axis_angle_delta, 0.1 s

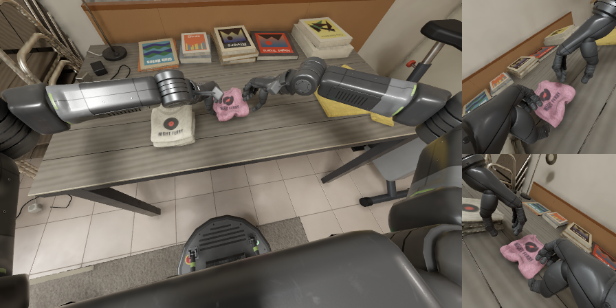R 565 -194 826, 7 26 -96, 90 40 17, 40, tips 15 20 125, 21 74 126, 4 74 125, -13 75 121, -28 77 110. L 568 -63 828, 6 -26 -96, -88 43 -18, 40, tips 15 -19 124, 21 -75 125, 4 -75 125, -13 -75 121, -28 -76 110. Base. Head -12 52. Camera 147 -17 1248, 45 -13 -88, -20 -98 3

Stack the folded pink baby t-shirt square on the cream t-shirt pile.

right position: 0.2 0.1 -0.3; rotation: 0.37 -0.44 -0.82 1.2; gripper: 4.0; thumb: 0.0 0.0 0.0; index: 0.0 0.0 0.0; middle: 0.0 0.0 0.0; ring: 0.0 0.0 0.0; little: 0.0 0.0 0.0
left position: 0.0 -0.2 -0.3; rotation: -0.07 -0.65 0.75 0.7; gripper: 4.0; thumb: 0.0 0.0 0.0; index: 0.0 0.0 0.0; middle: 0.0 0.0 0.0; little: 0.0 0.0 0.0
base: 0.0 0.0 0.0
